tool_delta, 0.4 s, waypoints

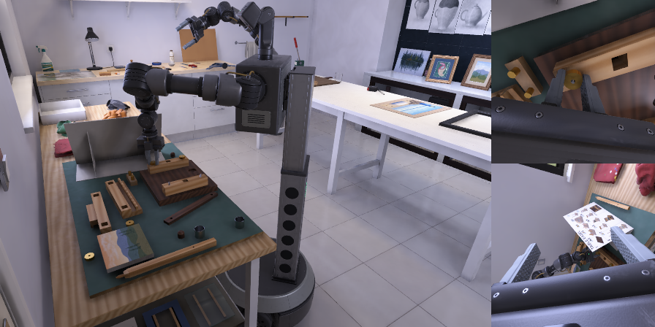R -332 145 1809, -73 50 -46, 16 78 61, 110. L -417 646 1348, 0 100 0, 100 0 -4, 25. Base. Camera 736, 1 43 90, 100 -1 0

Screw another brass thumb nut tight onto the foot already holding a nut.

R500500500 L499500501500500606490 B500500500
